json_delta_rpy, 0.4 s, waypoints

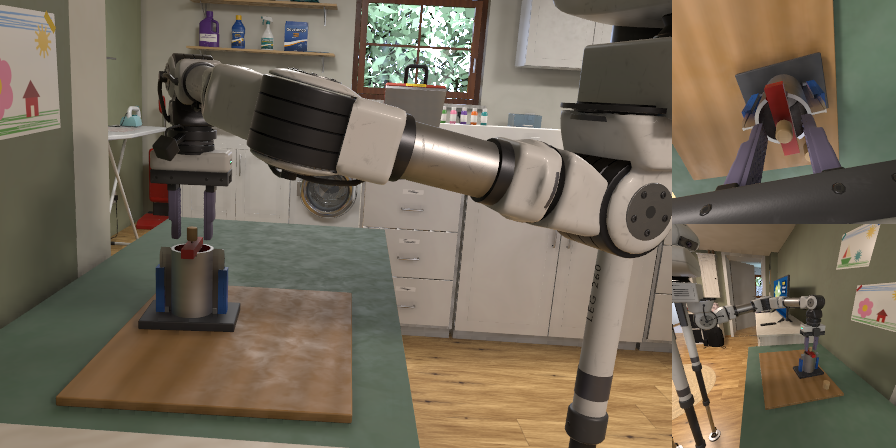R 707 -318 153, -1 -2 -100, 99 -15 0, 36. Base. Camera 671 621 372, -19 -96 -21, -98 18 5

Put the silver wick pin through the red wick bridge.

{"arm": {"position": {"x": -8.9, "y": 4.2, "z": 71.4}, "rotation": {"roll": 0.3, "pitch": -0.3, "yaw": 0.0}, "grip": 0.73}}
